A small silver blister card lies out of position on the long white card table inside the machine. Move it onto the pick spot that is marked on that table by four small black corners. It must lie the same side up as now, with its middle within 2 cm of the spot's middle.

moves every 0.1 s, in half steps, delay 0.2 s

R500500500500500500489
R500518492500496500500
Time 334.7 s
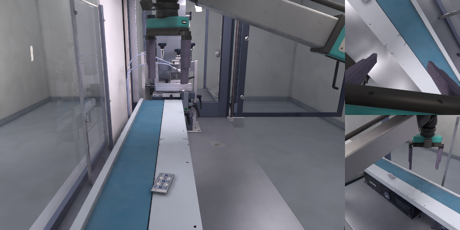C517 R498530439500600500429500571128e521468435

R500548480500492500477
R499568460500486500500
R499572441500482500489
R500568425500480500500
R497560417500480500488
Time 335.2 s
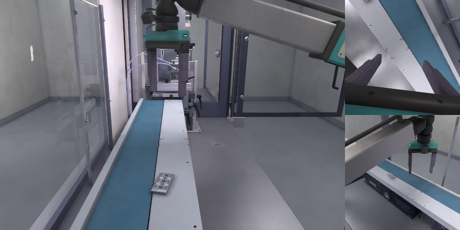C517 R498544429500600500422500562095e522479428

R498552412500480500500
R498546410500480500489
R499542405500480500500
R498536404499478501489
R498534404499478501500
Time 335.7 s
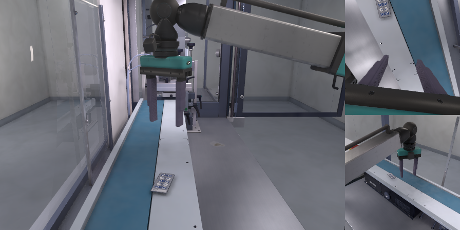C517 R498556408500600501412500548072e522492407

R498532404499480499500
R498530404499480499500
R498526404499480501500
R500522417499482501500
R499516435500484500500
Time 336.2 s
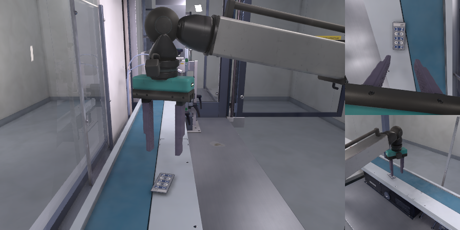C517 R497565382500600500405500530061e521499385

R499510460500490500500
hold
hold
R499498501
hold
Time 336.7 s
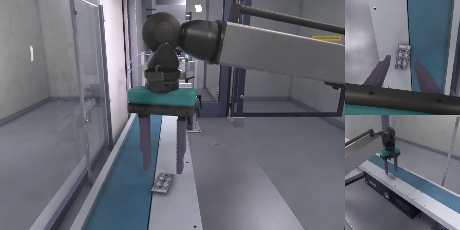C517 R497567373500600501403500523061e521501376

hold
R500518500
R499534499
R499538499
R500530500
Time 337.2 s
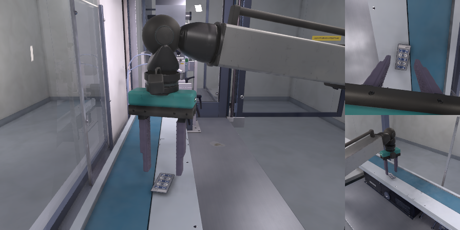C517 R497571373500600500403500523061e521504376

R500520500
R500512500
R500506500
hold
R500500500500500500472
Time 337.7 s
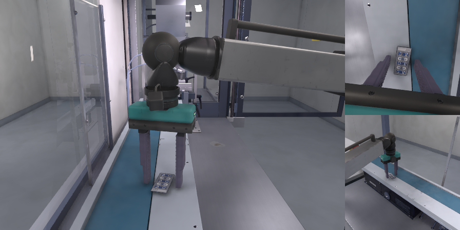C517 R497576372500600500403500523061e521509376

hold
hold
hold
hold
hold
R500498500500500500496
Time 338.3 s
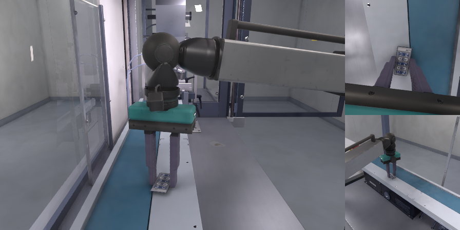C517 R497576372500600500403500523036e521509376

R500488500
R500474500
R500460500
R500454500
R500468500
hold
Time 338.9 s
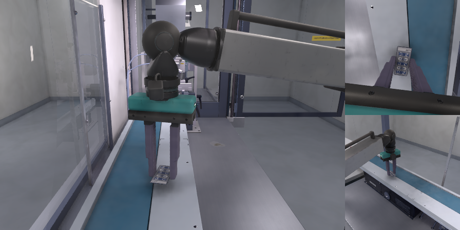C517 R497567372500600500403500523035e521502376

hold
hold
R503498523500512500500
R505498549500528500500
R509498572499540499500
R509498583500546500500
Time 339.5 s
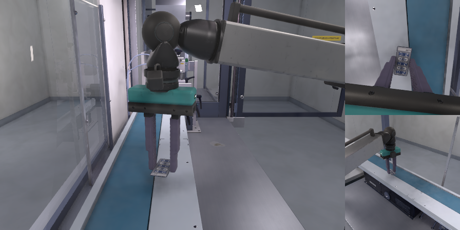C517 R497567378500600500405500532035e522501381

R511496590500548500500
R511496593500548500500
R511496593501550499500
R511496590501550499500
R511496590500548500500
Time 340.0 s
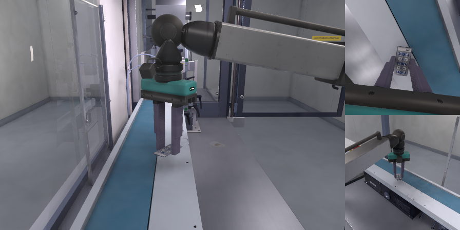C517 R500566399500600499425500566035e524500402

R512498592501548501500
R511502593503550500500
R509508589501550499500
R507522571500548500500
R507536551500546500500
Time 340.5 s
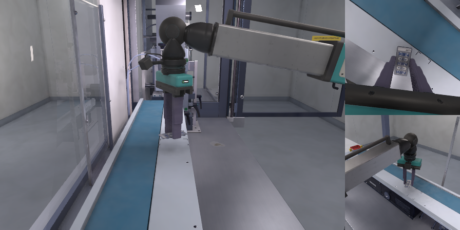C517 R503566423500600500463500593035e527500423

R503540528501542499500
R500536508501534499500
R500524500501518501500
R499514499
R500508500
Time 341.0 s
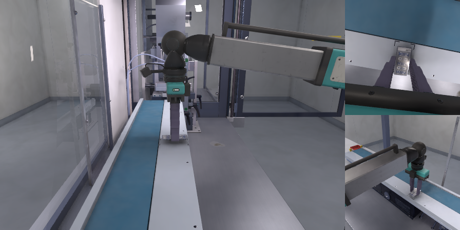C517 R504575433500600500500500600035e528508429

hold
hold
hold
R500500500500502500525
hold
R500500500500500500500
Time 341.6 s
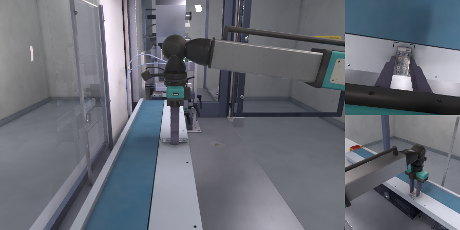C517 R504576433500600500501500600035e528509429

hold
hold
hold
R499490499
R499474499
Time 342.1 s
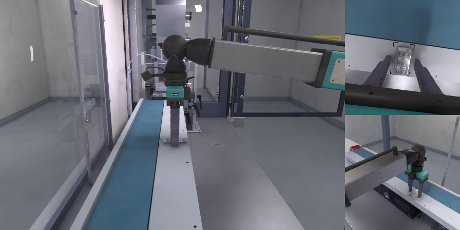C517 R504576433500600500501500600060e528509429

R500450500
R500422500
R500410500
R500422500
R500458500
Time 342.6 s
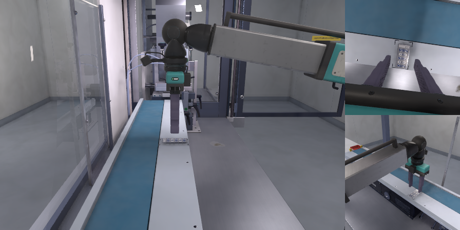C517 R504558433500600500501500600060e528495429

R500488500
hold
hold
hold
hold
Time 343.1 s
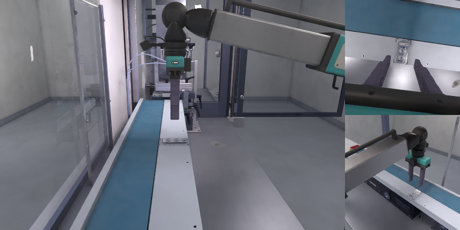C517 R504555433500600500501500600060e528491429

hold
hold
hold
hold
hold
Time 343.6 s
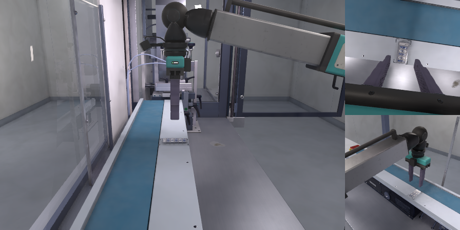C517 R504555433500600500501500600060e528491429

done
